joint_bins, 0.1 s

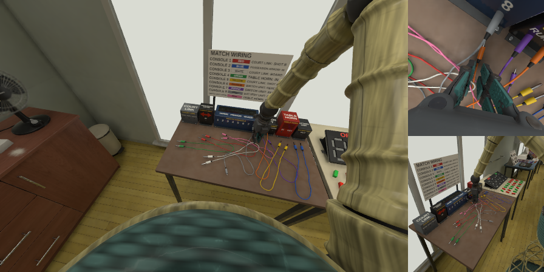R joints 130 8 -1 105 -11 -25 -1, 719 -295 44, 0 0 -100, 7 -100 0, 15. Torso joints 630. Base. Camera 130 4 697, 67 4 -74, 6 -100 0

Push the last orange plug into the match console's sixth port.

127 128 128 125 128 126 128 34 128 128 128 128
